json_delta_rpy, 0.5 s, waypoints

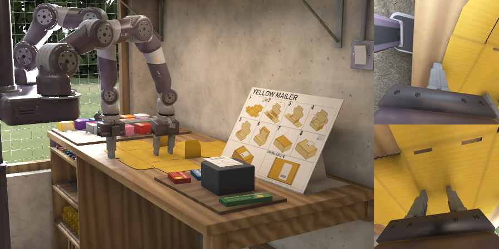R 484 -35 867, 1 20 -98, -100 1 -1, 48. L 299 23 862, -2 0 -100, 100 4 -2, 0. Base. Camera -375 -1799 1316, 47 86 -17, 88 -48 0

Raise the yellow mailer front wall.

{"right": {"position": {"x": -2.2, "y": 0.1, "z": -13.3}, "rotation": {"roll": 0.0, "pitch": 0.1, "yaw": 0.4}}, "left": {"position": {"x": 5.0, "y": 3.7, "z": 5.2}, "rotation": {"roll": -5.7, "pitch": -9.4, "yaw": -0.3}}}
